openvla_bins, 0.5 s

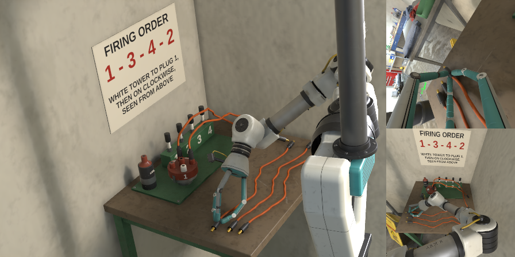R 79 270 1788, -31 92 -24, 43 36 83, 9, tips 0 -13 198, 11 3 199, -8 3 199. Base. Camera 1125, -13 -87 -48

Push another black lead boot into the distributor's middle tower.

124 89 125 186 140 90 0 128 128 128 128 128 128 128 128 128 128 128 128
